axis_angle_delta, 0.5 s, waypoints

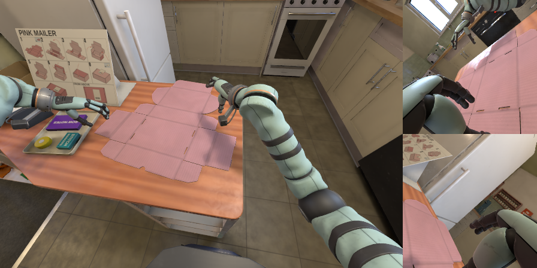R 626 42 926, 44 30 -85, 69 49 53, 81, tips 13 -10 103, 18 89 104, 3 90 105. L 495 420 907, 12 -22 -97, -49 84 -25, 48, tips 13 -9 104, 18 -69 106, 4 -70 105. Base. Head 9 38. Camera 202 15 1263, 61 12 -79, 14 -99 -3

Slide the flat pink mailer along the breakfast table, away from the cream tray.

right position: 0.1 0.1 -7.1; rotation: -0.03 0.61 -0.80 0.2; thumb: 0.0 0.0 0.0; index: 0.0 0.0 0.0
left position: 0.2 0.1 -7.1; gripper: 4.8; thumb: 0.0 0.1 0.0; index: 0.0 -0.1 0.0; middle: 0.0 0.0 0.0
base: 0.0 0.0 0.0
